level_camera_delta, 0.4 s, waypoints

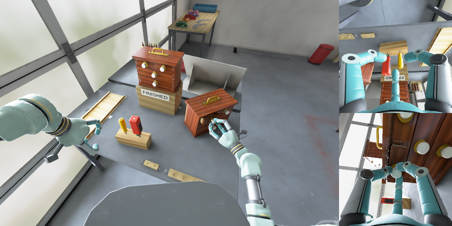R 238 565 455, -42 0 91, -34 93 -15, 17, tips 0 -15 145, 18 -1 145, -7 15 144. L -291 460 282, 12 95 29, -99 15 -8, 43, tips 0 30 133, 25 -15 132, -25 -15 133. Base. Head -4 47. Camera 1509, 0 73 68, 100 0 0

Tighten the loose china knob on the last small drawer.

R499502500499500501483t501507497i489498494m506491495 L500500500500500500499t500500500i500500500m500500500 B500500500 E500500
